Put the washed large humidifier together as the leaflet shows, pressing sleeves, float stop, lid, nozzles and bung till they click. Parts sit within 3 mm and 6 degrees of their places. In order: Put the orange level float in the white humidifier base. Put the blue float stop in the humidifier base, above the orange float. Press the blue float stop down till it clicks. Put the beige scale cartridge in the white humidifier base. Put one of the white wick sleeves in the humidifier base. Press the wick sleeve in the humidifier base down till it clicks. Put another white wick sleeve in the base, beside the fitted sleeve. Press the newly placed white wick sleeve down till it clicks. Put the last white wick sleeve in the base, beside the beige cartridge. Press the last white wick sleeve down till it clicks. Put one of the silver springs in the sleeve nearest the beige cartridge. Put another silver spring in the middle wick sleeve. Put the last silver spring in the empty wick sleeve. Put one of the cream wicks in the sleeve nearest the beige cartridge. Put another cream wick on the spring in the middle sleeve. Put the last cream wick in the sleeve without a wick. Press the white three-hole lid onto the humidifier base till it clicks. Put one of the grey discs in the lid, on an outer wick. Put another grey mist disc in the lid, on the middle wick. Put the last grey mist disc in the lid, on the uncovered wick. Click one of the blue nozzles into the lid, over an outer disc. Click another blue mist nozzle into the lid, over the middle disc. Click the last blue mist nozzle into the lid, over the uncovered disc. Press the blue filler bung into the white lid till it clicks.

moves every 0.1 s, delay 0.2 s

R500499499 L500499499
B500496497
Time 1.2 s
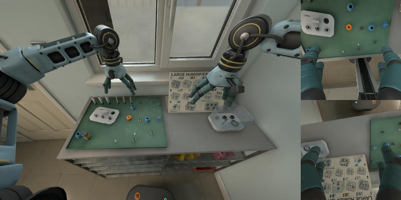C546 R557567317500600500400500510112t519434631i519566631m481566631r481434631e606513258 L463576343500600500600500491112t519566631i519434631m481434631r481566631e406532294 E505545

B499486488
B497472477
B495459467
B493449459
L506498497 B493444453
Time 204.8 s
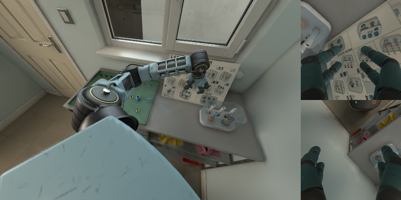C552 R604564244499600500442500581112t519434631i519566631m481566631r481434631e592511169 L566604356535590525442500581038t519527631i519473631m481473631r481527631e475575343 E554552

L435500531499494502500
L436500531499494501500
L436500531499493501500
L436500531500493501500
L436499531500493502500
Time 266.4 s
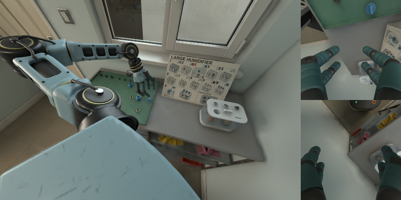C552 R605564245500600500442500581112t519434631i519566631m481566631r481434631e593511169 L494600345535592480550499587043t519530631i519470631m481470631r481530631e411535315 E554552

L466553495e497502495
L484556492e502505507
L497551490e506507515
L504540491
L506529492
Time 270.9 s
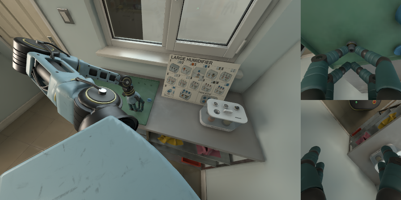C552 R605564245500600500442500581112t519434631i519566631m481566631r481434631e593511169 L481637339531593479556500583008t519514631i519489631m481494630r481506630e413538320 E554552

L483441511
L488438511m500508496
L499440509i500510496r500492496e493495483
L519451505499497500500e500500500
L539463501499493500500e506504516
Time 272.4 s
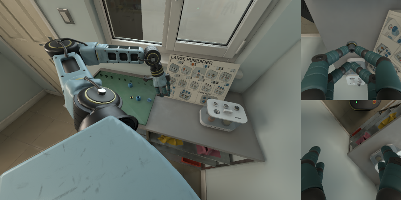C552 R605565245500600500442500581112t519434631i519566631m481566631r481434631e593511169 L523601340535593489529501596008t519514631i519489631m481494630r481506630e426543334 E554552

L570497490501486499500
L570497490501486499500e573524517
L570497490501486499500
L571498490501487499500
L570498490501487499500
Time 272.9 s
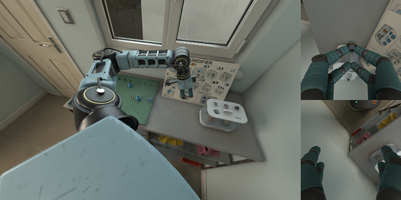C552 R604565245500600500442500581112t519434631i519566631m481566631r481434631e593511169 L552601337536593495511501599008t519514631i519489631m481494630r481506630e453557346 E554552

L570498490501487499500
L569498490501487499500
L569498490501487499500
L569497490501487499500
L568499490501487499500
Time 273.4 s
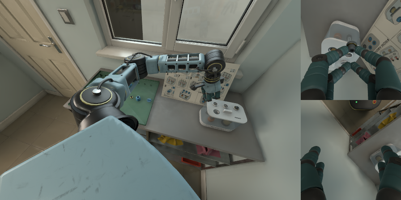C552 R604565245500600500442500581112t519434631i519566631m481566631r481434631e592511169 L581601334536593502493501600008t519514631i519489631m481494630r481506630e483562345 E554552

L561504491502489499500
L551510492502491499500
L534515495
L519516498501497498500
L506512500
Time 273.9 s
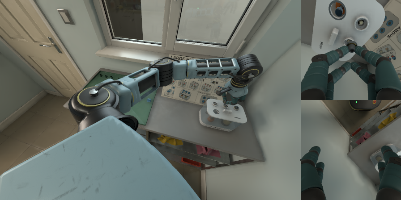C552 R604565244500600500442500581112t519434631i519566631m481566631r481434631e592511169 L606602330535593508477500597008t519514631i519489631m481494630r481506630e509560333 E554552

hold
hold
L499500500
hold
hold
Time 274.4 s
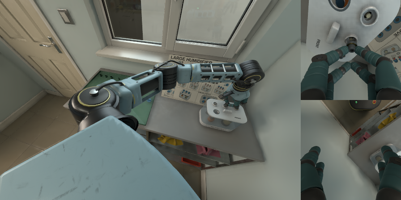C552 R604565244500600500442500581112t519434631i519566631m481566631r481434631e592511169 L610606330536593509475500597008t519514631i519489631m481494630r481506630e513562329 E554552

L499503499
L498506498
L498508498
L498508499
hold
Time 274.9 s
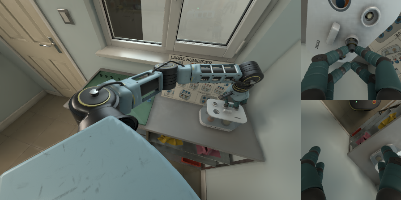C552 R604565244500600500442500581112t519434631i519566631m481566631r481434631e592511169 L610607330536593509475500597008t519514631i519489631m481494630r481506630e513562329 E554552

L498503500
hold
hold
hold
hold
L498500501
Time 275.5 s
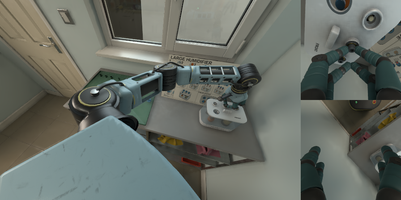C552 R604565244500600500442500581112t519434631i519566631m481566631r481434631e592511169 L610609330536593509475500597008t519514631i519489631m481494630r481506630e513563329 E554552

L497500501
hold
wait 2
L498499501t500496499i500509497m500506498r500494498
L498498501t500499500i500503499m500502499r500498499
L498497501t500501500i500499500m500499500r500501500
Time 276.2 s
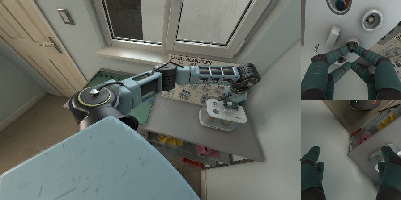C552 R604565245500600500442500581112t519434631i519566631m481566631r481434631e592511169 L610609330536593509475500597008t518513631i519489631m481494630r481506630e513563329 E554552

L498495500t500503500i500497500m500497500r500503500
L498487500t500505500i500495500m500495500r500505500
L496477500t500517500i500482499m500480500r500520500
L486474502500499500500t500514500m500480500r500521500
L473477505500497501500t500509500i500488499m500484500r500516500
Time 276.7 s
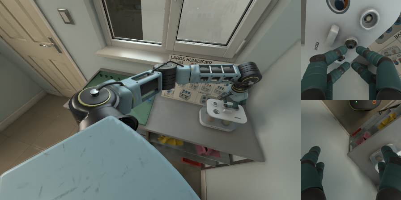C552 R604565244500600500442500581112t519434631i519566631m481566631r481434631e592511169 L609607330536593509475500597018t518518631i519484632m481490631r481510631e513562329 E554552

L457485510500495501500t500502500m500492500r500508500
L444492514499494502500
L435497516499493502500m500498500
L431500516499493503500
L429501516499492503500r500501500
